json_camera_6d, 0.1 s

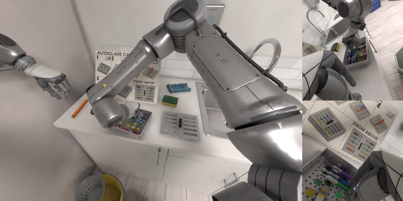R -99 90 579, 3 64 76, 37 -72 59, 0, tips 17 40 134, 18 60 135, 7 49 68, -11 46 61. L -396 -17 503, 0 75 66, -100 4 -5, 7, tips 16 -34 134, 17 -67 135, 7 -47 80, -11 -43 71. Base. Head -18 41. Camera 490, 0 -76 -65
{"right": {"position": [-0.099, 0.090, 0.579], "rotation": [-0.927, -0.267, 0.264, 0.374, -0.718, 0.588], "gripper": 0.000, "thumb": [0.017, 0.040, 0.134], "index": [0.018, 0.060, 0.135], "middle": [0.007, 0.049, 0.068], "ring": [-0.011, 0.046, 0.061]}, "left": {"position": [-0.396, -0.017, 0.503], "rotation": [0.066, 0.655, -0.753, -0.998, 0.042, -0.050], "gripper": 0.007, "thumb": [0.016, -0.034, 0.134], "index": [0.017, -0.067, 0.135], "middle": [0.007, -0.047, 0.080], "ring": [-0.011, -0.043, 0.071]}, "base": [0.000, 0.000, 0.000], "head": [-0.309, 0.710]}

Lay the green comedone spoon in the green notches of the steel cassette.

{"right": {"position": [-0.099, 0.097, 0.586], "rotation": [-0.927, -0.267, 0.264, 0.374, -0.718, 0.587], "gripper": 0.000, "thumb": [0.018, 0.051, 0.130], "index": [0.019, 0.050, 0.132], "middle": [0.007, 0.049, 0.068], "ring": [-0.011, 0.045, 0.061]}, "left": {"position": [-0.396, -0.017, 0.503], "rotation": [0.065, 0.655, -0.753, -0.998, 0.041, -0.051], "gripper": 0.007, "thumb": [0.016, -0.034, 0.135], "index": [0.016, -0.067, 0.135], "middle": [0.007, -0.047, 0.080], "ring": [-0.011, -0.043, 0.071]}, "base": [0.000, 0.000, 0.000], "head": [-0.307, 0.709]}
